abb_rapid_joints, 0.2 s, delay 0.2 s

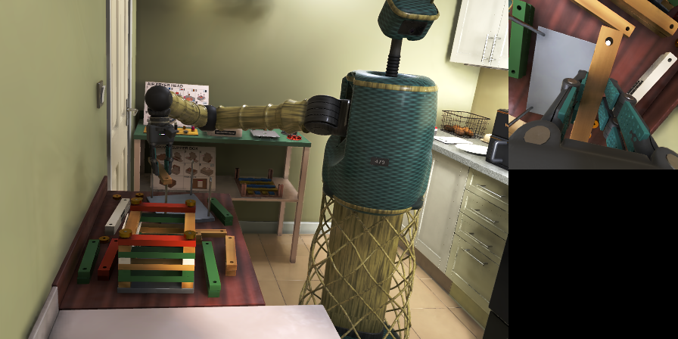R joints 121 111 74 114 91 101 -33, 424 -713 172, 9 12 -99, 62 -78 -3, 27. Torso joints 675. Base. Camera 1750 -94 626, -93 -21 -29, -25 97 9
MoveAbsJ [121.2,111.4,74.2,114.2,91.1,101.1,-33.1], vmax, fine, tool0;
g_MoveTo 27.4;
Set_torso [674.6];
Set_base [0.0,0.0,0.0];

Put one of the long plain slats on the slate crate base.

MoveAbsJ [120.6,113.8,70.9,115.6,88.2,95.5,-34.4], vmax, fine, tool0;
g_MoveTo 0.0;
